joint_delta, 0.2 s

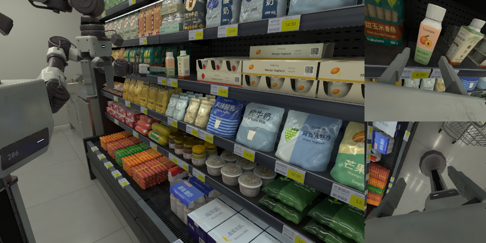R joints 161 -4 -117 89 -51 71 -168, 372 63 831, 0 0 -100, 0 -100 0, 104. L joints 39 133 -62 117 8 -26 -62, 399 697 824, 83 54 -10, 54 -84 0, 70. Torso joints 712. Camera 715 -546 929, -16 94 -31, 99 16 -4

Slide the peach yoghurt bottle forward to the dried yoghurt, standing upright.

R499497499496500501499500 L575540405497568639444500
